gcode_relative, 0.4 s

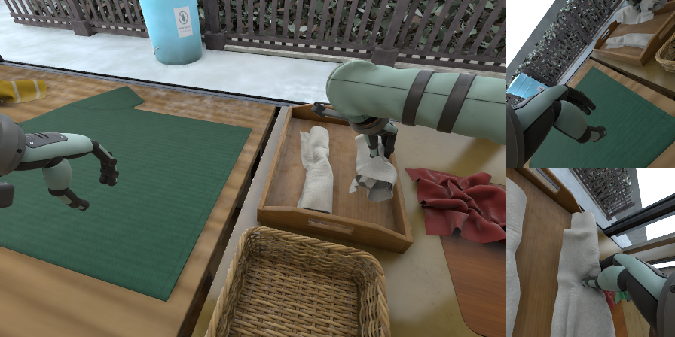R 644 -253 88, -23 -14 -96, 50 -87 0, 0, tips 18 45 103, 17 60 105, 5 40 107. L 495 220 172, 0 0 -100, -94 33 0, 34, tips 13 -16 104, 18 -63 105, 3 -62 105. Base. Head 0 24. Camera 270 1 437, 71 0 -70, 0 -100 0

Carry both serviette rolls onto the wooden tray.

T1 G91 G1 X4.2 Y6.1 Z-23.5 A0.0 B0.0 C0.0 S0.2
T2 G91 G1 X0.0 Y0.0 Z0.0 A0.0 B0.0 C0.0 S33.5
